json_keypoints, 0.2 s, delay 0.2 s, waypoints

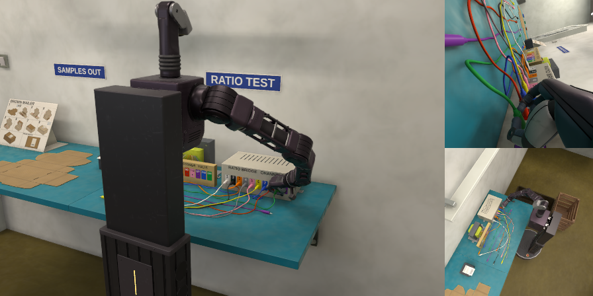R 540 -172 38, 53 22 -82, -6 97 22, 2, tips 15 28 90, 16 49 91, 5 38 52, -9 36 47, -18 35 43. Base. Camera -935 -717 724, 84 46 -30, 48 -88 0
{"arm": {"points": [477.2, -198.3, 136.9, 541.2, -182.5, 36.0, 539.8, -160.9, 40.9], "thumb": [14.7, 28.4, 89.7], "index": [15.6, 48.7, 91.3], "middle": [5.4, 37.6, 52.5], "ring": [-8.5, 35.8, 46.7], "little": [-18.2, 35.1, 42.9]}, "base": [0.0, 0.0, 0.000]}

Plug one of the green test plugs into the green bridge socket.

{"arm": {"points": [480.0, -199.1, 138.9, 543.8, -182.2, 38.2, 542.6, -162.8, 42.7], "thumb": [16.9, 43.0, 82.1], "index": [18.0, 35.7, 83.2], "middle": [5.4, 36.8, 53.0], "ring": [-8.8, 35.2, 47.1], "little": [-17.7, 34.2, 43.6]}, "base": [-0.1, -0.1, 0.000]}
